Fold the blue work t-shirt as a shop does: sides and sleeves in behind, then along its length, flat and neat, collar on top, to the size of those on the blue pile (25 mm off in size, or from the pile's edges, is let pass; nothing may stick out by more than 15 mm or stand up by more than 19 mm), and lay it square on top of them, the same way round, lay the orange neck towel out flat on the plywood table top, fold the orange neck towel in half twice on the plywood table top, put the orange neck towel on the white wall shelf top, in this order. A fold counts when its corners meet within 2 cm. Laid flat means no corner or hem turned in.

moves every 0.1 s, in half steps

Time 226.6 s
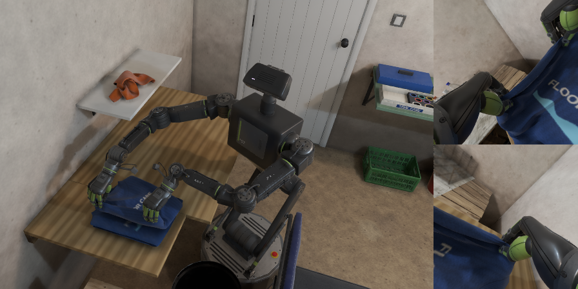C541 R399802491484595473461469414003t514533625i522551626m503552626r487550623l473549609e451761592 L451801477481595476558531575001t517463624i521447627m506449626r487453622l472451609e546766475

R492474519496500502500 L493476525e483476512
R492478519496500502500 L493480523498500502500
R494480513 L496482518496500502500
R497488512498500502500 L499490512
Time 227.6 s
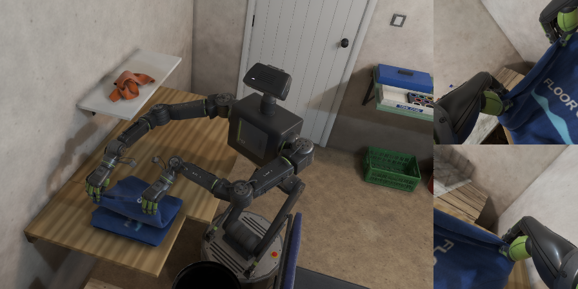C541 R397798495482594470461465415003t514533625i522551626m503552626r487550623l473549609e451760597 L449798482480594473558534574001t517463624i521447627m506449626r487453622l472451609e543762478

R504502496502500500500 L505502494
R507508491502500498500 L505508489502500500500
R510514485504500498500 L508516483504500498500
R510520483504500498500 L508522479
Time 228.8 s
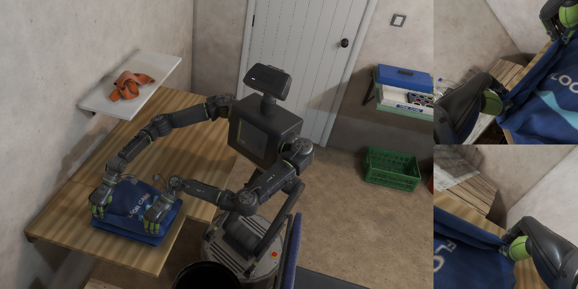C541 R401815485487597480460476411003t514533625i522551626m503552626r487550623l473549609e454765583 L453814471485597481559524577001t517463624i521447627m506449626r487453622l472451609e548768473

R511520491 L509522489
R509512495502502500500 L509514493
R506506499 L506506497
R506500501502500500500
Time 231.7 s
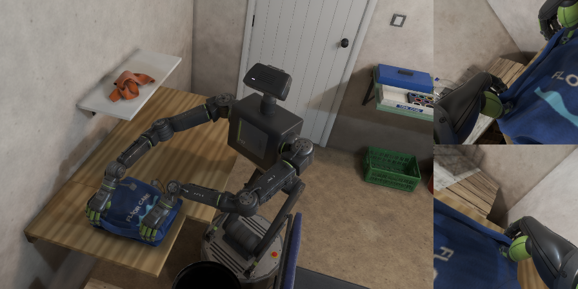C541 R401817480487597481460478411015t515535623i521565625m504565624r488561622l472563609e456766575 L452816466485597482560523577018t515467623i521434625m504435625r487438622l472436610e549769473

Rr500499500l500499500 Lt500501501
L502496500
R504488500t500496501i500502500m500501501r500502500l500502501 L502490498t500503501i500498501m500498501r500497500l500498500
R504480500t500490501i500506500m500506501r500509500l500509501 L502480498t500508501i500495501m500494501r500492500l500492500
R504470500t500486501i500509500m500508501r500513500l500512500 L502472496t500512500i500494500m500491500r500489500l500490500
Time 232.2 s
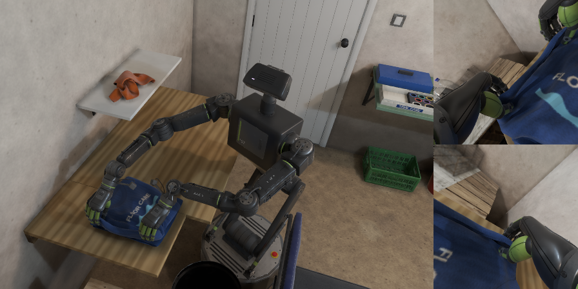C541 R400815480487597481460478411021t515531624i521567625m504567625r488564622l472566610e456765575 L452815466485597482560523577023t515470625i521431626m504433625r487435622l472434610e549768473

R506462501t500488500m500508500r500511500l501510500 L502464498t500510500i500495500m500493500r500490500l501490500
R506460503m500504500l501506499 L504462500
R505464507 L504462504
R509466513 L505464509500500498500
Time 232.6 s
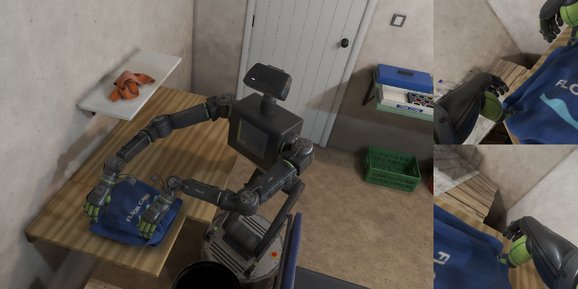C541 R401808481487597482460478411040t515519624i521574625m504574625r488574622l473576609e454762577 L452807466485597482560523577039t515480625i521426626m504426625r487426622l473424610e549765472

R514468520e487484531 L506464517e494478501
R519472530 L509468525
R521472532498500500500 L511470527
R519478528 L512476523502500500500
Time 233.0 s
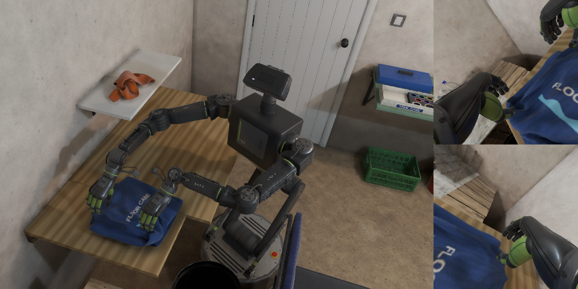C541 R404802486487597481460477411040t515519624i521574625m504574625r488575622l473577609e451759587 L453801471486597482560523577039t515480625i521426626m504426625r487425622l473424610e548762471

R516486522 L510482519
R511492511
L504496502
R502498500
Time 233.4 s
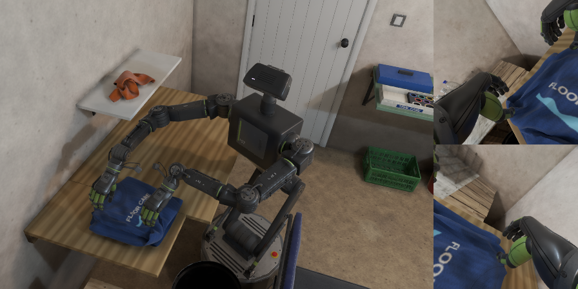C541 R406801489487597481460477411040t515519624i521574625m504574625r488575622l473577609e451759591 L454799473486597483560522577039t515480625i521426626m504426625r487425622l473424610e548761471

hold
L504498502
L509498513500504500500
L515500528500508500500
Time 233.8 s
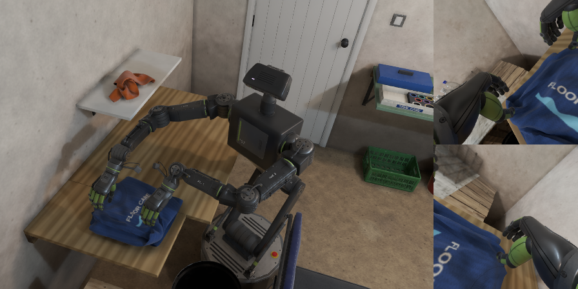C541 R405801489487597481460477411040t515519624i521574625m504574625r488575622l473577609e451759591 L455799475486598483561522576039t515480625i521426626m504426625r487425622l473424610e548762471

L523502547500512500500
L529504562500516500500e507508495
L534504572500518500500e506510497
R504496500 L536504576500520500500e506512499
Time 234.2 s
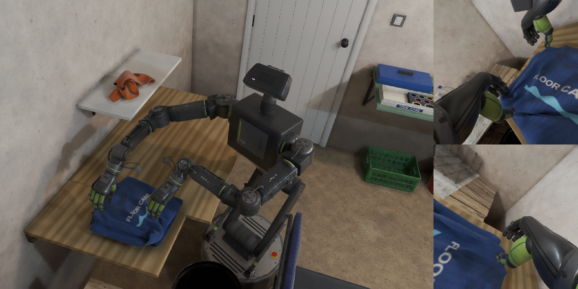C541 R405801489487597481460477411040t515519624i521574625m504574625r488575622l473577609e451759591 L460800487484597484569523569039t515480625i521426626m504426625r487425622l473424610e550764470

L538504579500520500500e504510500
L538504579500520502500e500510504
L538506579500520500500e497510506
L536506578500520500500e495510510
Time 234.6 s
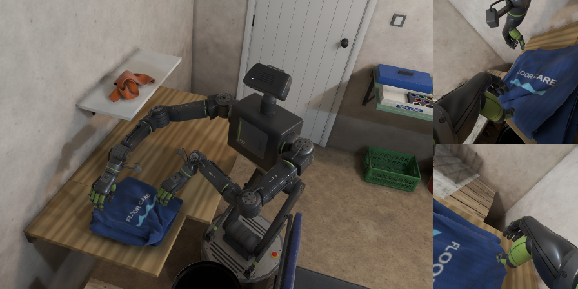C541 R406801489487597481460477411040t515519624i521574625m504574625r488575622l473577609e451759591 L468801504481597486578523557039t515480625i521426626m504426625r487425622l473424610e550766470

L534504576500520500500
L533502570500518500500
L526502555500514500500
L520502538500510500500
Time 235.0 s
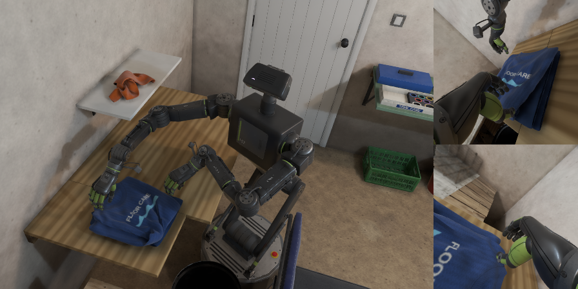C541 R406801489487597481460477411040t515519624i521574625m504574625r488575622l473577609e451759591 L474803519479597488585524547039t515480625i521426626m504426625r487425622l473424610e549768473

L512500521500506500500
hold
hold
hold
hold
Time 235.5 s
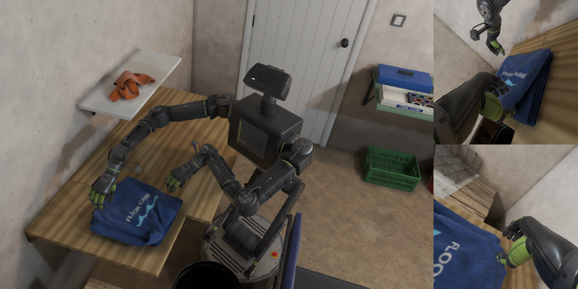C541 R406801489487597481460477411040t515519624i521574625m504574625r488575622l473577609e451759591 L475803521479597489586524544039t515480625i521426626m504426625r487425622l473424610e548769473

hold
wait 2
L499512492500496500500
L496528485500492500500
L496540481500490502500e506516503
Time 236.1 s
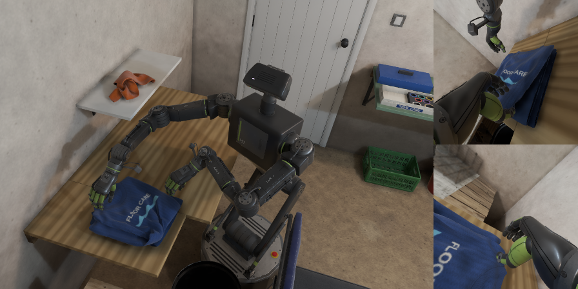C541 R406801489487597481460477411040t515519624i521574625m504574625r488575622l473577609e451759591 L474807519479597488585524548039t515480625i521426626m504426625r487425622l473424610e549770474

L496546479500488502500e506518503
L494542479500488500500
L496534485502490500500
L499516492
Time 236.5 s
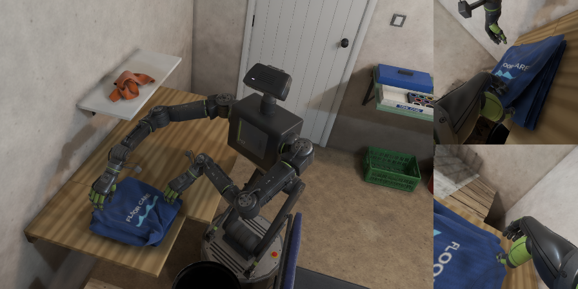C541 R405801489487597481460477411040t515519624i521574625m504574625r488575622l473577609e451759591 L472816515480597487580524554039t515480625i521426626m504426625r487425622l473424610e550774475

hold
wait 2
L502498500
L502500500
L502502500
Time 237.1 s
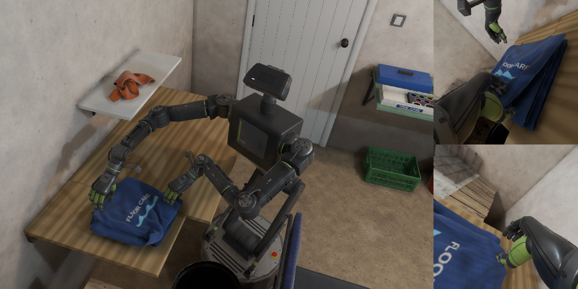C541 R405801489487597481460477411040t515519624i521574625m504574625r488575622l473577609e451759591 L472816515480597487580524554039t515480625i521426626m504426625r487425622l473424610e550775475

L504506500
L504506500
L502506500498500500500
L502506500
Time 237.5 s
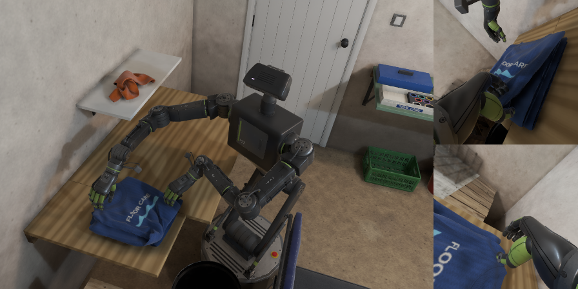C541 R406801489487597481460477411040t515519624i521574625m504574625r488575622l473577609e451759591 L472818515480597486580524554039t515480625i521426626m504426625r487425622l473424610e550776475

L502504500
L504504500
L504506500
L502506500
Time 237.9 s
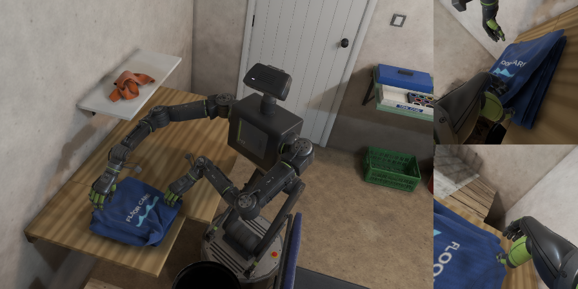C541 R406801489487597481460477411040t515519624i521574625m504574625r488575622l473577609e451759591 L473820515480597486580524554039t515480625i521426626m504426625r487425622l473424610e551777475

L502506500
L504506502
L504506502
L502498500t500501500
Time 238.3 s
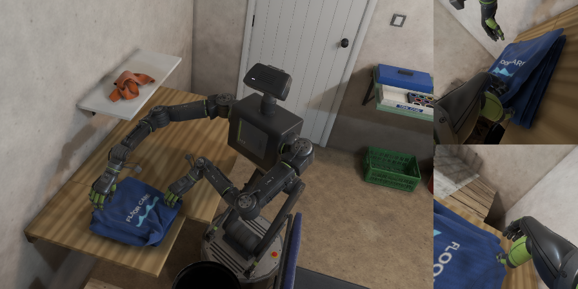C541 R406801489487597481460477411040t515519624i521574625m504574625r488575622l473577609e451759591 L473821516480597486580524554039t515480624i521426626m504426625r487425622l473424610e551777476

L502496498
hold
hold
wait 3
L500498498500500502500t500495500i500505500m500505500r500505500l500503500
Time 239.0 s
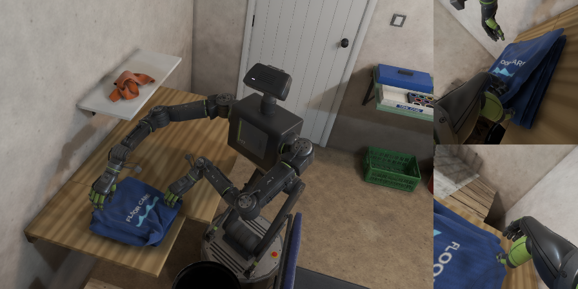C541 R406801489487597481460477411040t515519624i521574625m504574625r488575622l473577609e451759591 L472820515480597486580524554040t515481624i521426626m504426625r487426622l473424610e551777476

L498498498498500504500i500506500
L496498496495500506500t500495500i500506500m500505500r500505500
L496498496495500506500t500495500i500506500m500505500r500506500l500503500
L496500496497500506500t500496500i500506500m500505500r500506500l500503500
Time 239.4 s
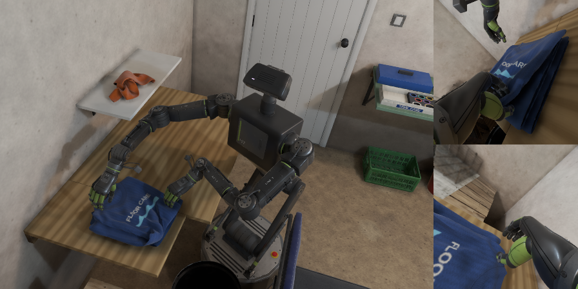C541 R406801489487597481460477411040t515519624i521574625m504574625r488575622l473577609e451759591 L471820514476596484579529553026t515474624i521433626m504433625r487433622l473428610e551777476

L496500498497500506500t500496500i500506500m500505500r500506500l500504500
L498500496495500508500t500496500i500506500m500505500r500506500l500504500
L498498498495500508500t500495500i500506500m500505500r500506500l500504500
L498498496495500508500i500507500m500505500r500506500l500505500
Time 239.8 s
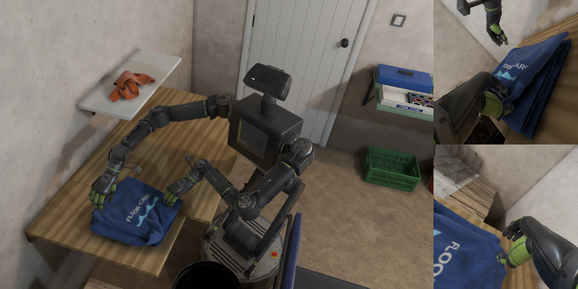C541 R406801489487597481460477411040t515519624i521574625m504574625r488575622l473577609e451759591 L470820513472594481578534553014t515469625i521440626m504439625r487440622l473432610e551778476

L496500496495500508500t500495500i500507500m500505500r500506500l500506500
L496500496495500506500t500495500i500507499m500505500r500506500l500506499
L496500498498500504500t500495500i500508499m500505500r500506499l500506499
L496500496498500504500t500494500i500507499m500505500r500506499l500506500
